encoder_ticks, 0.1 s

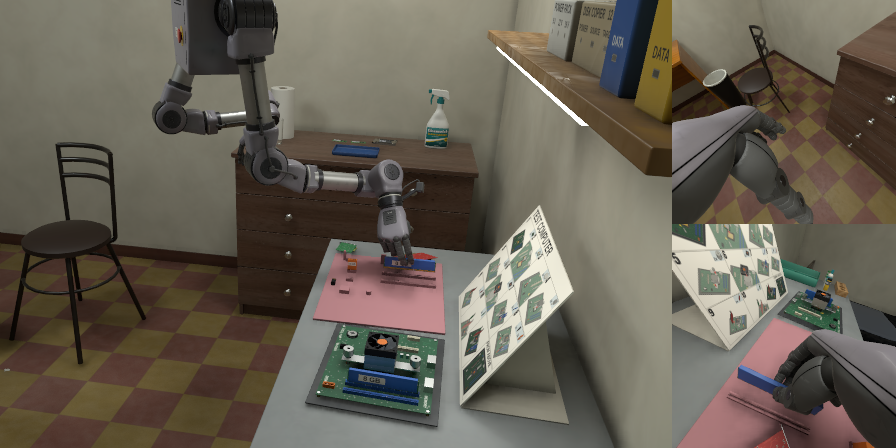R joints 1 2 80 -36 -85 132, 403 -405 70, 32 -11 -94, -50 -86 -7, 2, tips 15 37 124, 21 55 125, 5 54 125, -12 41 57, -27 39 53. L joints -29 -2 123 -27 -100 139, 219 360 139, 39 3 -92, 69 -67 27, 96, tips 15 12 123, 26 -105 124, 5 -106 125, -16 -106 122, -40 -102 103. Torso joints 618. Base. Camera -297 -1589 713, 36 85 -38, 93 -37 4
2054,2069,2962,1641,1080,3549,2,15,37,124,21,55,125,5,54,125,-12,41,57,-27,39,53,1718,2028,3449,1740,916,3635,96,15,12,123,26,-105,124,5,-106,125,-16,-106,122,-40,-102,103,618,0,0,2048

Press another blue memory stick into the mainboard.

1997,2148,3033,1716,1064,3542,0,16,50,120,21,48,123,5,48,122,-12,42,57,-27,39,51,1718,2028,3449,1740,915,3635,96,15,12,123,26,-105,124,5,-106,125,-16,-106,122,-40,-102,103,618,0,0,2048
